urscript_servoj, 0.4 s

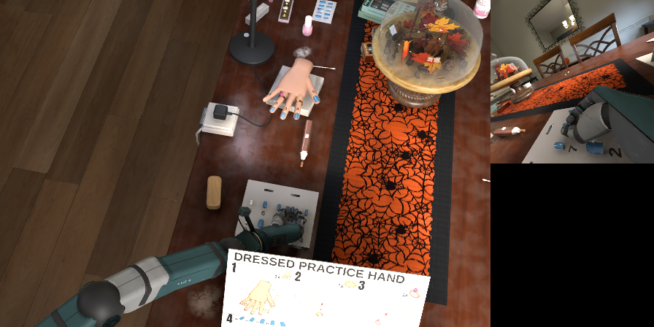R joints 69 66 53 -10 77, 410 -803 25, 80 -45 -39, -50 -87 -3, 0, tips 15 36 124, 16 59 126, 6 44 72. Torso joints 411. Base. Camera -494 -388 1615, 55 -17 -81, -27 -96 2
servoj([1.2006, 1.1519, 0.9295, -0.1713, 1.3433])
rq_move(255)
set_thumb([0.015, 0.036, 0.124])
set_index([0.016, 0.059, 0.126])
set_middle([0.006, 0.044, 0.072])
set_torso([0.411])
set_base([0.000, 0.000, 0.0000])

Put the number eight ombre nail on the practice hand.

servoj([1.1999, 1.1389, 0.9389, -0.1682, 1.3466])
set_thumb([0.016, 0.037, 0.124])
set_index([0.016, 0.058, 0.126])
set_middle([0.006, 0.044, 0.073])
set_base([0.000, 0.000, 0.0004])
